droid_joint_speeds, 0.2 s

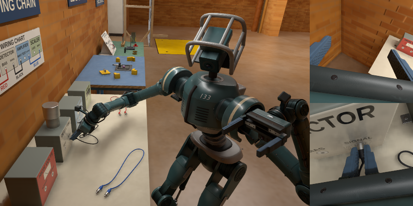R joints 41 48 -40 101 -158 85 64, 572 -362 61, 57 -35 -74, -52 -86 0, 12. L joints -8 62 79 142 -93 87 21, 315 393 404, 97 -6 -25, -8 -100 -5, 110. Torso joints 377. Base. Camera 817 704 755, -51 -75 -43, -84 55 5

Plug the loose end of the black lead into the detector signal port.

[0.00, 0.00, 0.00, -0.01, 0.01, -0.01, -0.01, 0.76, 0.00, 0.00, -0.01, 0.00, -0.01, -0.01, 0.00, 0.00, 0.000, 0.000, 0.000, 0.00]
